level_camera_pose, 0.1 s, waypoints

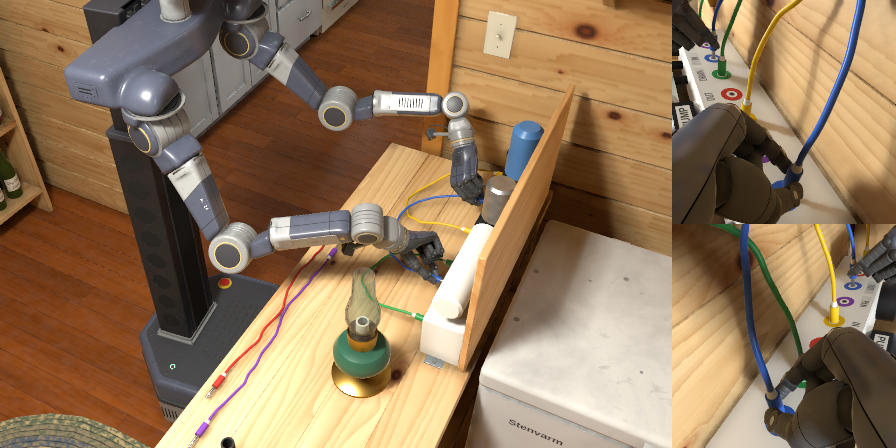R 211 1169 1082, 57 72 -40, 41 18 90, 3, tips 16 34 124, 16 58 126, 7 45 63, -10 43 57, -22 42 51. L 351 1169 1345, 62 76 -21, 50 -17 85, 2, tips 16 -35 124, 16 -60 125, 6 -45 63, -10 -43 57, -22 -42 51. Base. Camera 1235, 0 68 73, 100 1 0
R553792521557572460541518590003t500500500i500500500m500500500r500500500l500500500 L588792586562576479550483585002t500500500i500500500m500500500r500500500l500500500 B500500500

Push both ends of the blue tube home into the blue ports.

R555792519564565458541518590000t500506498i501492498 L590792585570566472550483585001t500495498i501507498m500500499l501501501 B501500500
